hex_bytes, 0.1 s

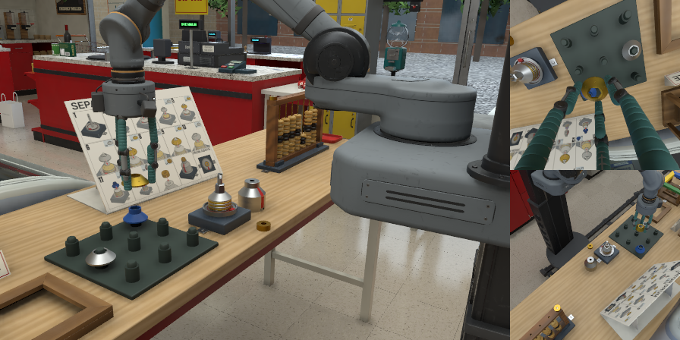R -245 315 905, 0 100 0, -18 0 -98, 53. Base. Camera 1263, 1 31 95, 100 -2 0

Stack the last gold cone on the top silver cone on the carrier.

8C97298027FD7F2863A20800800800
